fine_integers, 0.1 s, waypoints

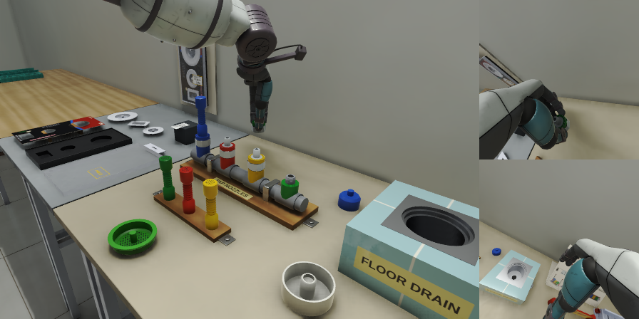R 694 0 355, 0 0 -100, 100 0 0, 119, tips 21 -14 152, 30 130 154, 6 130 155. L 853 598 114, 1 0 -100, -65 -76 0, 27, tips 21 -34 153, 34 -80 155, 9 -81 154. Base. Camera 311 22 379, 57 69 -43, 77 -64 0
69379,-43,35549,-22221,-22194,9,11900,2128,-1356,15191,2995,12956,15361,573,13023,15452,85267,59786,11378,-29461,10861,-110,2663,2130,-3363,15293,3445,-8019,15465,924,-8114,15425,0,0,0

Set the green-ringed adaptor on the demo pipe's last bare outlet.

69395,-30,35547,-22225,-22192,-6,11900,2125,-1353,15192,2996,12954,15362,572,13023,15453,82260,54149,16453,-30785,5890,17,1253,2429,-5947,14490,3207,-6665,15072,870,-6932,15007,-5,-57,0
